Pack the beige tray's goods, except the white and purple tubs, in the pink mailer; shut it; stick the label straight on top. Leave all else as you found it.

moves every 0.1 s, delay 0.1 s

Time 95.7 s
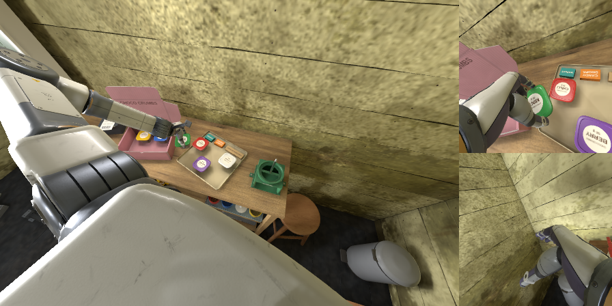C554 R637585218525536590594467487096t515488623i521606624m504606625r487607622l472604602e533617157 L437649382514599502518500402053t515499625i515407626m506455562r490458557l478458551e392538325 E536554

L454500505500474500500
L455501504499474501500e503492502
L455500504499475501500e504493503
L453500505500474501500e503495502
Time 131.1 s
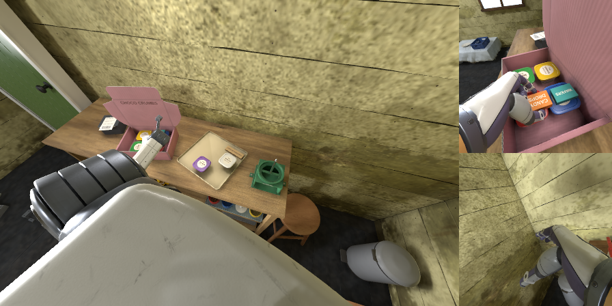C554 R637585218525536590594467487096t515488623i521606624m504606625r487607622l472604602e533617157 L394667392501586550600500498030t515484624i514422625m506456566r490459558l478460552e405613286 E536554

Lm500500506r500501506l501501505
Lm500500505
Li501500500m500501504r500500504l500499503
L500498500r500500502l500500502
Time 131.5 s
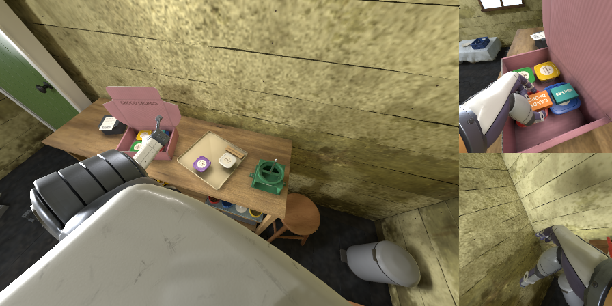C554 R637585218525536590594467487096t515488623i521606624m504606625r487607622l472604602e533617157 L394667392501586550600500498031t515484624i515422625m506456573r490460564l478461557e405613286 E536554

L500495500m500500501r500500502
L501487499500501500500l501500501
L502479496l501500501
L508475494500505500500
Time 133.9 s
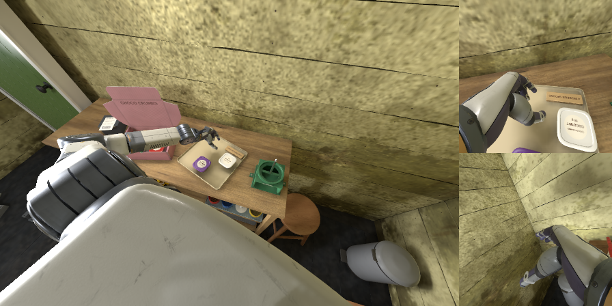C554 R637586218525536590594467487096t515488623i521606624m504606625r487607622l472604602e533617157 L486660384548587487474500403031t515485624i515422625m506456574r490460566l479461559e398584319 E536554

L544503501500524500500e531504529
L541505501500522500500
L535510499500519500500
L524515499500514499500
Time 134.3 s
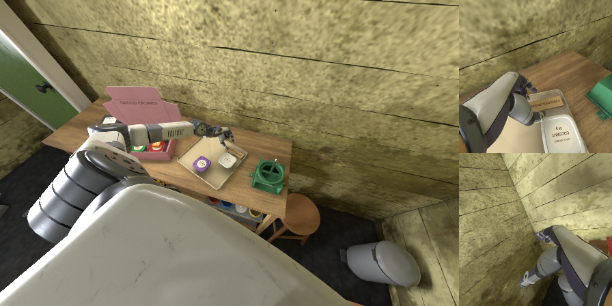C554 R637585218525536590594467487096t515488623i521606624m504606625r487607622l472604602e533617157 L501662384542587474448500414031t515485624i515422625m506456574r490460566l479461559e408587327 E536554

L512521499500507499500
L504521499
L501516500
L500510500
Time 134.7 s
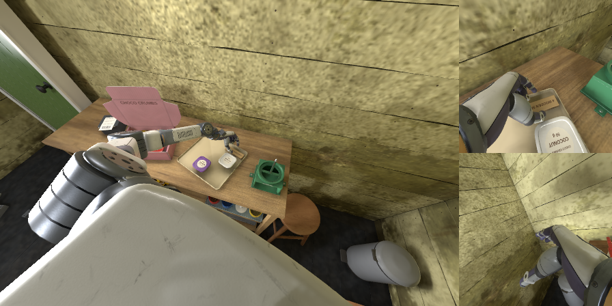C554 R637585218525536590594467487096t515488623i521606624m504606625r487607622l472604602e533617157 L506670383540586470441500420031t515485624i515422625m506456574r490460566l479461559e416595328 E536554

hold
L500501500500501500500
hold
hold
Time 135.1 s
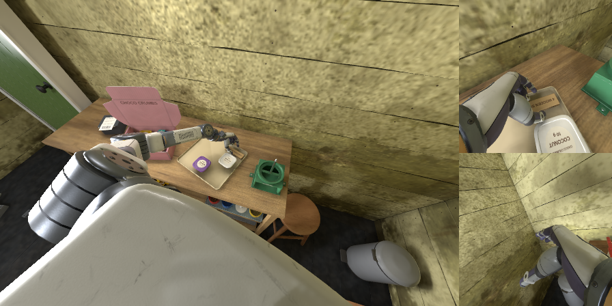C554 R637585218525536590594467487096t515488623i521606624m504606625r487607622l472604602e533617157 L506672383540586470440500420031t515485624i515422625m506456574r490460566l479461559e418597327 E536554

hold
L498502502
L497505503501501500500
L498511503
L499515502500501501500
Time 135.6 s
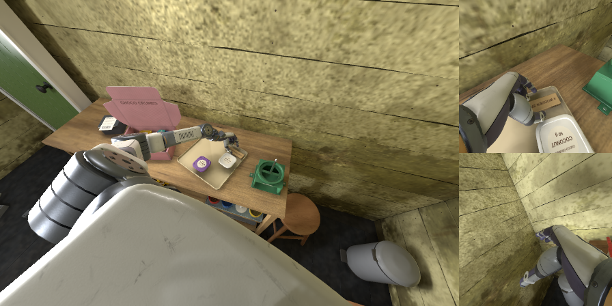C554 R637585218525536590594467487096t515488623i521606624m504606625r487607622l472604602e533617157 L505673384540587470439501421031t515485624i515422625m506456574r490460566l479461559e419598326 E536554

L499515501
L500512500
L500507499
hold
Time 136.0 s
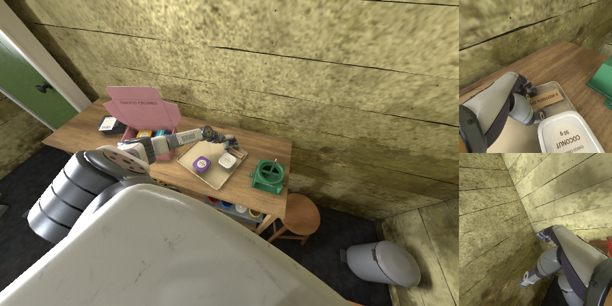C554 R637585218525536590594467487096t515488623i521606624m504606625r487607622l472604602e533617157 L505679384539587470439500421031t515484624i515422625m506456574r490460566l479461559e422601326 E536554

hold
hold
Lt500488500i499512500
hold
Lt500488500i500512500
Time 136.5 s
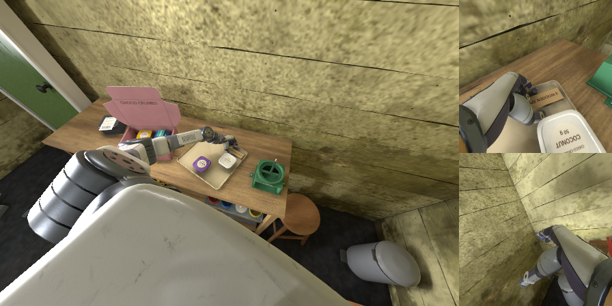C554 R637585218525536590594467487096t515488623i521606624m504606625r487607622l472604602e533617157 L505679384539587470439500421022t515479624i515427626m506456574r490460566l479461559e422601325 E536554

Lt501499499i501502499
Lt501496498i502506498m500500498r500500498l500500499
Lt501493498i502508498m500500497r500500497l500500497
Li501507499m500500497l501500497
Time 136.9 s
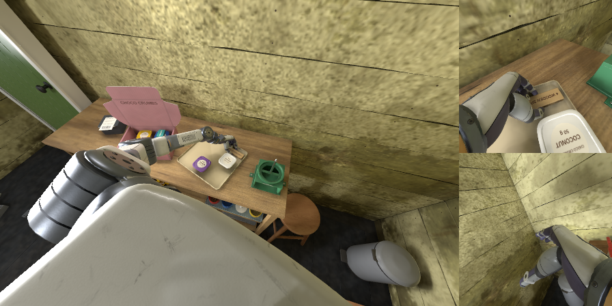C554 R637585218525536590594467487096t515488623i521606624m504606625r487607622l472604602e533617157 L505679384539587470439500421018t515476624i515431625m507456573r490460566l479461559e422601326 E536554

Li500507499m500500497r500500497
Lt500492499i500508499m500500497r500500497l501499498
Li500508498m500500497l500500498
Lm500500497r500500497l500500498
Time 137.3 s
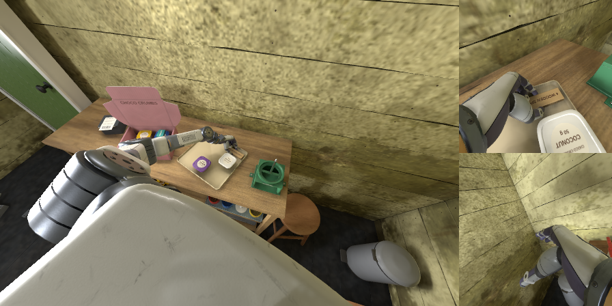C554 R637585218525536590594467487096t515488623i521606624m504606625r487607622l472604602e533617157 L505679384539587470439500421017t515476624i515431626m507456569r490460561l479460555e422601326 E536554

L500498500t501492498i501508498m500500497l500500498
L500495500m500500497r500499497l500499498
L500487501
L500476501m500499498r500499498l500499498
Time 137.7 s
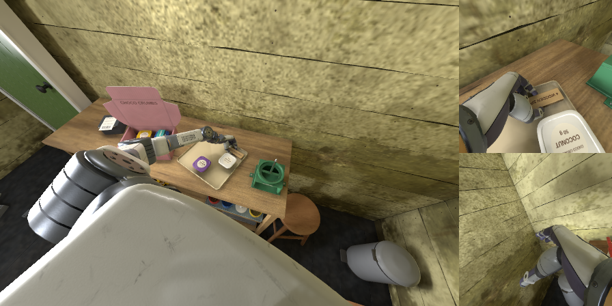C554 R637585218525536590594467487096t515488623i521606624m504606625r487607622l472604602e533617157 L505678384539587470439500421017t515476624i515432625m507456565r490460558l479460553e421600326 E536554

L498466501
L496459500500498500500e478471508
L488461500500494500500m500500499r500499499l500499499e473468505
L476470501500489499500e469468499
